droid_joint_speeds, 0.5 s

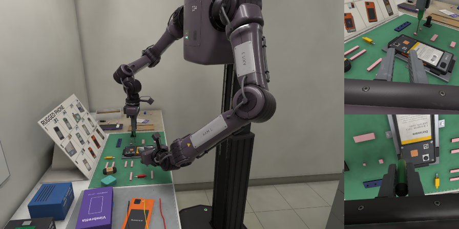R joints 32 42 -63 101 -79 -43 153, 363 -167 124, 2 -1 -100, 32 95 0, 14. L joints 7 36 -62 76 -12 34 -166, 354 6 90, 31 -93 -21, -95 -31 0, 20. Torso joints 935. Base. Camera 504 862 562, -30 -89 -34, -95 32 0

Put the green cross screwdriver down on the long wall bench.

[0.21, 0.32, -0.26, 0.21, 0.21, 0.23, -1.26, 1.00, 0.00, 0.00, 0.00, 0.00, 0.00, 0.00, 0.00, 0.82, 0.000, 0.000, 0.000, 0.000]
